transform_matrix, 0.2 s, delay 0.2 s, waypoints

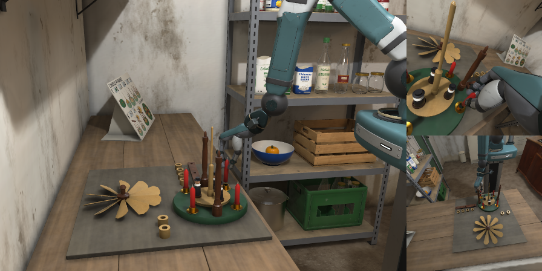R 473 -181 116, 15 16 -98, 73 -68 0, 8, tips 15 34 124, 24 55 126, 6 59 125. Camera 608 848 521, -6 -96 -29, -100 5 2
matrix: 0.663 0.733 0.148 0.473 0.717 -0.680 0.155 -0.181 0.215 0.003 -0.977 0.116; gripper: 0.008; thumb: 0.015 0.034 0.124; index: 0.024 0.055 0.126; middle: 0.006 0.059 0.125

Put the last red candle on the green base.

matrix: 0.667 0.730 0.149 0.472 0.713 -0.683 0.156 -0.180 0.215 0.002 -0.977 0.114; gripper: 0.000; thumb: 0.015 0.036 0.124; index: 0.024 0.052 0.126; middle: 0.006 0.058 0.125
